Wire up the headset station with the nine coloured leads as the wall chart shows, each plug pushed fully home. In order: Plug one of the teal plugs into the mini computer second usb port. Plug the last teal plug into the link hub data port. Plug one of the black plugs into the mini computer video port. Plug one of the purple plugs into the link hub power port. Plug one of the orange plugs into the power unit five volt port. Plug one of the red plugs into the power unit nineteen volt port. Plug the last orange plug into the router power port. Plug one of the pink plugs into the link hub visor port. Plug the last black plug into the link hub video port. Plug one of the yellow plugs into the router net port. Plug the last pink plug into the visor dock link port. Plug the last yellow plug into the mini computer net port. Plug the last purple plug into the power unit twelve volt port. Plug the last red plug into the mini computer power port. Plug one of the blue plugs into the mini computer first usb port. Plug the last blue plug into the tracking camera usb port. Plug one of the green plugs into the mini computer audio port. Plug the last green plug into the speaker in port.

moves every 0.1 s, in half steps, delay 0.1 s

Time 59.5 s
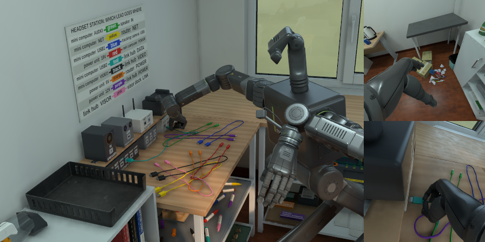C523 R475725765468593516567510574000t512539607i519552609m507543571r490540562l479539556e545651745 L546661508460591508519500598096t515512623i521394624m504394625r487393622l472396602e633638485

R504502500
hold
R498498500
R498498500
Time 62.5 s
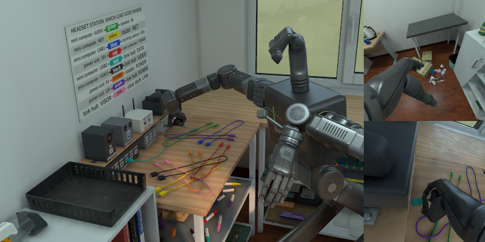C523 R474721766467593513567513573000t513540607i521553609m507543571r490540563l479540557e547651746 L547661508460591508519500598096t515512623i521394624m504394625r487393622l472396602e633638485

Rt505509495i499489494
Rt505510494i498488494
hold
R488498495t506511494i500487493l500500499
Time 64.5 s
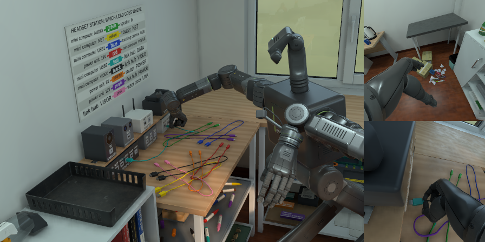C523 R475723765467594511567515573000t512540607i519552609m507544567r490541560l479540555e548651746 L546661508460591508519500598096t515512623i521394624m504394625r487393622l472396602e633638485

R500502496498500502500
Rt507516490i503485489
Rt507517489i503484488
hold
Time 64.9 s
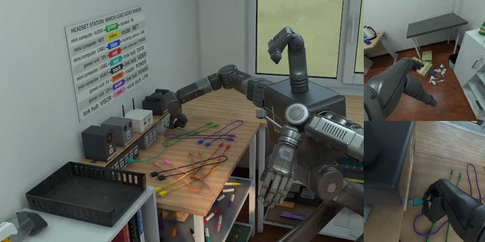C523 R475723765466594510566516573000t512540607i519552609m507544567r490541560l479540555e548651746 L546661508460591508519500598096t515512623i521394624m504394625r487393622l472396602e633638485

Rt507515491i503486490
Rt507512493i502488492
Rt506509495i501491494m499499501r500500501
R512496497500498498500t506506497i501494496m499499502l500499501
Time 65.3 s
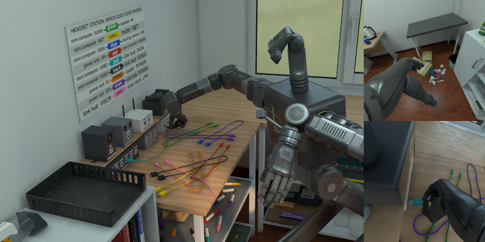C523 R475723765466594510566517573000t512539607i520552609m507544568r490541560l479540555e548651746 L546661508460591508519500598096t515512623i521394624m504394625r487393622l472396602e633638485

R531494494500492494500
R552494496501486488500m500500502r499500502l500499502
R566494503503478480500
R569500517504472476500
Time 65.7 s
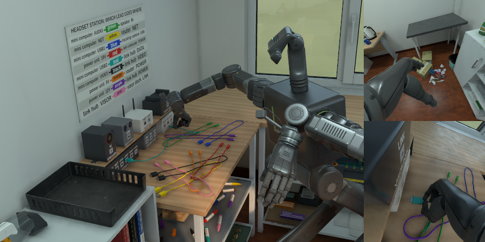C523 R484723764472596508561511579000t514538608i519552609m506543570r490541562l479539557e556651749 L546661508460591508519500598096t515512623i521394624m504394625r487393622l472396602e633638485

R566510533506470474500
R545518537506476478500t504508496m500500501
R514520533505486486500i502492495
R493520519t505509495
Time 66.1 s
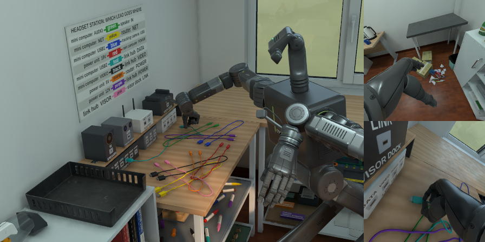C523 R494726771485599508548501588000t514538608i520552609m506543570r490541563l479539557e561650750 L547661508460591508519500598096t515512623i521394624m504394625r487393622l472396602e633638485

R491520509t504510495i501491495
R496516502500500500500
R500510498t504511494i499491494m500500499r500500499l500500499
R500506498t505509495i500492494r501500500
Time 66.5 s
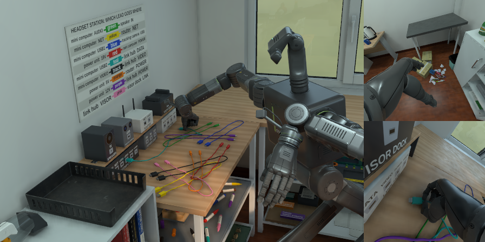C523 R492730772486599508547500588000t514539607i520552609m506543571r490541562l478539557e559650749 L546661508460591508519500598096t515512623i521394624m504394625r487393622l472396602e633638485

Rt504503497i500500497m500500501r500500501l500500501
Rt504496499i499508499m500500502r500499503
Rt504493501i499510500r500499503l501499502
Rt503492501i499510500m500500502r500500502l501500502
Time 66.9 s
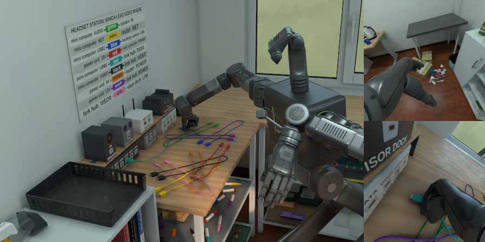C523 R493730772486599508547500588000t517536606i518558608m506543572r490540565l478539558e559650749 L546661508460591508519500598096t515512623i521394624m504394625r487393622l472396602e633638485

Rt501494500i499505500m500500502r500500502
Rt500495500r500500501
hold
hold
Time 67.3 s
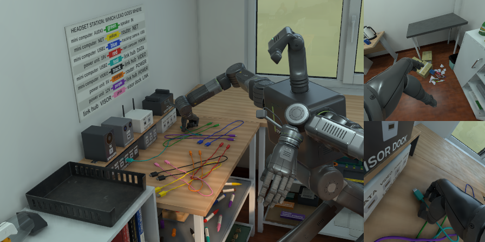C523 R493730772486599508547500588008t518530606i518563607m506543574r490540566l479539559e559650749 L546661508460591508519500598096t515512623i521394624m504394625r487393622l472396602e633638485

Rt500502499i500498499
Rt500507498i501494498m500500498r500500497l500500498
Rt500509497i501492497m500500497
Rt500508497i501493497m500500497r500500497l501500497
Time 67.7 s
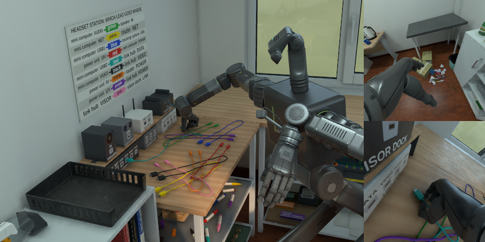C523 R493730772486599508547500588001t518535604i519558606m506543572r490540564l479539558e559650749 L546661508460591508519500598096t515512623i521394624m504394625r487393622l472396602e633638485

Rt499496502i499504502m500500502r500500502l500500502
Rt500493503i499507503m500500502r500500502l500500502
Rt500493503i499507503m500500502
Rt500498501i499503501m500501502r500500501l500500501
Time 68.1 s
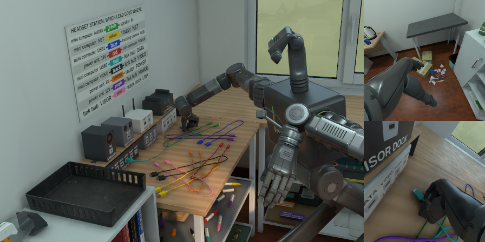C523 R493730772486599508547500588006t518531606i518562608m506543573r490540565l479539559e559650749 L546661508460591508519500598096t515512623i521394624m504394625r487393622l472396602e633638485

hold
hold
R498498498504512504500i500499500
R498498498507522509500
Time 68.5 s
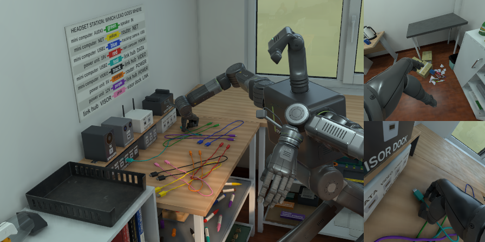C523 R492730772485598509549500587007t517531606i518563608m507544574r490540566l478539560e558650749 L546661508460591508519500598096t515512623i521394624m504394625r487393622l472396602e633638485

R496498498509528509500
R498498498507528509500
R496498496507528511500
R498498498509530511500
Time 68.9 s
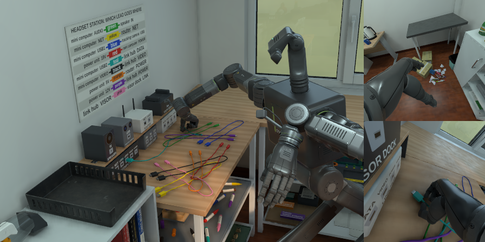C523 R492730772481597517565499576007t517531606i518563608m507544574r490540566l478539560e554650748 L546661508460591508519500598096t515512623i521394624m504394625r487393622l472396602e633638485

R496498498509530511500
R496500498507526509500
R498498498506516506500
hold
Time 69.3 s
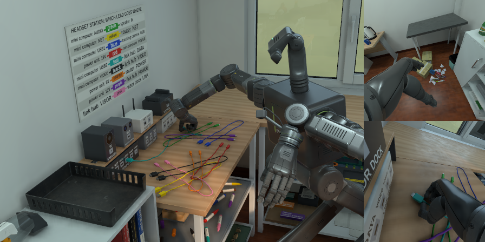C523 R491730773479594526577500563007t517531606i518563608m507544574r490540566l478539560e551651747 L546661508460591508519500598096t515512623i521394624m504394625r487393622l472396602e633638485

R500498498500502500500
Rt500502500i500497500
Rt500502499i500497499m500500499
Rt501509496i502491496m500500497r500501498l500500498
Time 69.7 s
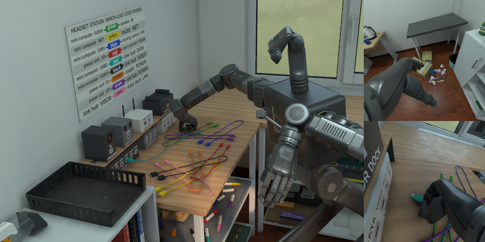C523 R491730772479594526578500563005t517532606i518561608m507544574r490540566l478539560e550651747 L546661508460591508519500598096t515512623i521394624m504394625r487393622l472396602e633638485

Rt502514493i503487493r500500497l501500497
R500498500t502514493i503488493m500500497r500500497
R498498502t501507497i501494497m500500497r500500497l501501497
R496498504t500507497i499493496m500500497r500500497
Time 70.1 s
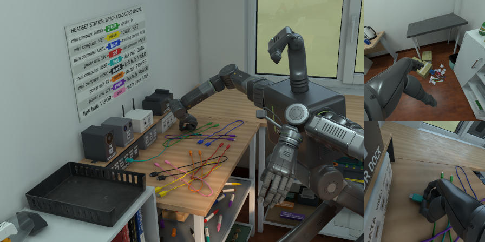C523 R491730773479594526578500563000t518539604i523556606m507544570r490540563l479539556e550651747 L546661508460591508519500598096t515512623i521394624m504394625r487393622l472396602e633638485

Rt502515491i499485490m500500497r500500497l500500498
Rt504523483i504478481m500500497r500500497l500500498
Rt504525481i505476481m500500497l500500498
Rt504524482i505476481m500500497r500501497l500501498
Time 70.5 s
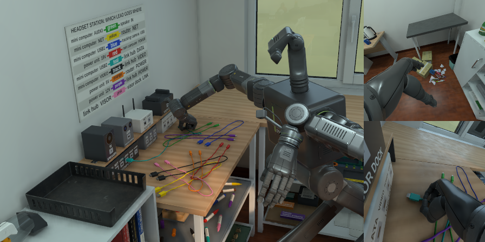C523 R491730773479594526578500563000t518542603i519555606m507544567r490540559l479540554e550651747 L546661508460591508519500598096t515512623i521394624m504394625r487393622l472396602e633638485

Rt504521486i505478484m500500497l500501498
Rt503518488i504480486m500500497r500501497l500501498
Rt503516490i504483488m500500497l500501498
Rt502513493i503486491
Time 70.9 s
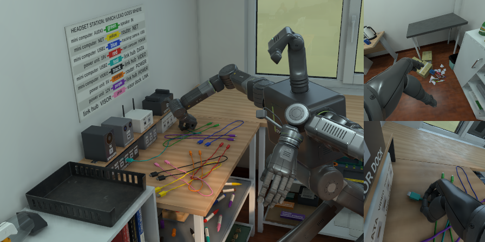C523 R491730773479594526578500563000t518542605i519554608m507544563r491541557l478541551e550651747 L546661508460591508519500598096t515512623i521394624m504394625r487393622l472396602e633638485

Rt501510495i502489493m499500500r499500500
R500498498t501499499i501500497m500499506r500499502l500500503
R500486498t500489502i499510499m500500508r500499506l500499505
R500472498t499486502i498512500m500500507r500499509l501498506
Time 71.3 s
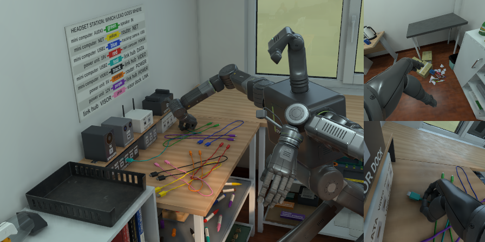C523 R491729773479594526578500563000t518540605i519556606m506543567r490540558l478541553e550651747 L546661508460591508519500598096t515512623i521394624m504394625r487393622l472396602e633638485

R500450498t499486502i497512501m500500506l500499504
R500432498t500496500i499502501m500500505e525502510
R500432498t500496500i499503500r500500502l500500502e523504510
R500448500t500496500e516504505
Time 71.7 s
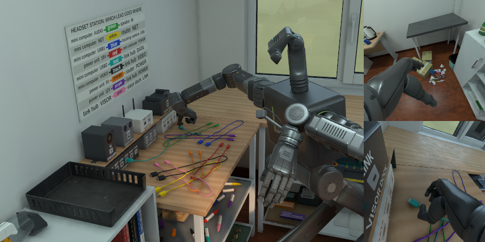C523 R491718773479594526578500563011t517528607i517566608m506543574r490540565l478540557e555651748 L546661508460591508519500598096t515512623i521394624m504394625r487393622l472396602e633638485

R500470500t499493500i499507500e508502503
R500486500t498489501i499511500l500500501
Rt497487507i498514507
Rt498490505
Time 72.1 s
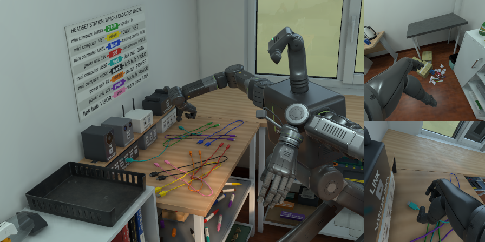C523 R491714773479594526578500563029t516517609i516578610m506544574r490540566l478540559e556651749 L546661508460591508519500598096t515512623i521394624m504394625r487393622l472396602e633638485

Rt499495504l501499501
Rt500498502i500501501
hold
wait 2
R500484494502504500500t501504494i501496494
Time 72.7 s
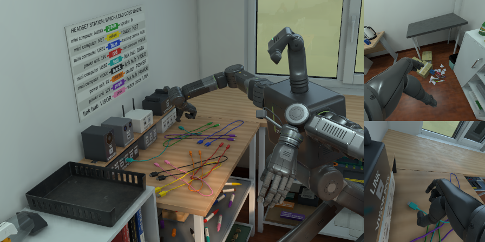C523 R491714773479594526578500563037t515511614i515583615m506544574r490540566l479539560e556651749 L546661508460591508519500598096t515512623i521394624m504394625r487393622l472396602e633638485

R501474490504508502500t502509492i502491493
R502486476508514507500t502511493i502489494
R505512464511518509500t501510497i501490498
R505528464510516507500t501511500i501489500
